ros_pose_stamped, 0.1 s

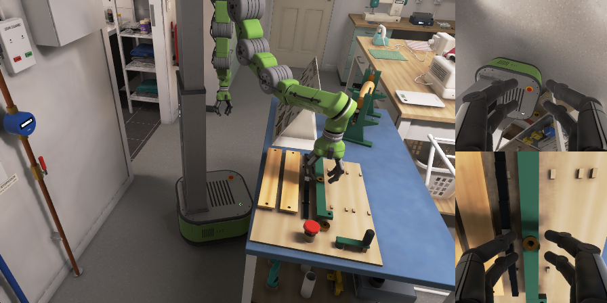R 234 -711 925, 0 1 -100, 91 -42 0, 40, tips 18 -28 147, 18 28 146, -18 28 147, -18 -28 147. L 135 388 604, -6 -20 -98, 98 19 -10, 40, tips 18 28 147, 18 -27 147, -18 -27 147, -18 27 147. Base. Camera -276 -1438 1574, 20 80 -56, 97 -22 3
right_pose: {position: {x: 0.2342, y: -0.7112, z: 0.9254}, orientation: {x: -0.842, y: -0.539, z: -0.001, w: 0.003}}
right_gripper: {position: 0.0397}
right_thumb: {thumb_x: 0.0184, thumb_y: -0.0279, thumb_z: 0.1471}
right_index: {index_x: 0.0184, index_y: 0.0278, index_z: 0.1465}
right_middle: {middle_x: -0.0184, middle_y: 0.0283, middle_z: 0.1466}
right_ring: {ring_x: -0.0184, ring_y: -0.0283, ring_z: 0.1467}
left_pose: {position: {x: 0.1345, y: 0.3875, z: 0.6042}, orientation: {x: 0.630, y: 0.770, z: -0.096, w: 0.040}}
left_gripper: {position: 0.0396}
left_thumb: {thumb_x: 0.0184, thumb_y: 0.0282, thumb_z: 0.1468}
left_index: {index_x: 0.0184, index_y: -0.0274, index_z: 0.1468}
left_middle: {middle_x: -0.0184, middle_y: -0.0274, middle_z: 0.1468}
left_ring: {ring_x: -0.0184, ring_y: 0.0274, ring_z: 0.1468}
base: {forward: 0.0000, left: 0.0000, turn_left: 0.000}

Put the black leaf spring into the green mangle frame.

right_pose: {position: {x: 0.2346, y: -0.7115, z: 0.9092}, orientation: {x: -0.842, y: -0.539, z: -0.001, w: 0.001}}
right_thumb: {thumb_x: 0.0184, thumb_y: -0.0277, thumb_z: 0.1466}
right_index: {index_x: 0.0184, index_y: 0.0275, index_z: 0.1464}
right_middle: {middle_x: -0.0184, middle_y: 0.0284, middle_z: 0.1465}
right_ring: {ring_x: -0.0184, ring_y: -0.0284, ring_z: 0.1466}
left_pose: {position: {x: 0.1344, y: 0.3875, z: 0.6042}, orientation: {x: 0.630, y: 0.770, z: -0.096, w: 0.040}}
left_gripper: {position: 0.0400}
left_thumb: {thumb_x: 0.0184, thumb_y: 0.0286, thumb_z: 0.1469}
left_index: {index_x: 0.0184, index_y: -0.0277, index_z: 0.1469}
left_middle: {middle_x: -0.0184, middle_y: -0.0277, middle_z: 0.1469}
left_ring: {ring_x: -0.0184, ring_y: 0.0277, ring_z: 0.1469}
base: {forward: 0.0000, left: 0.0001, turn_left: 0.000}
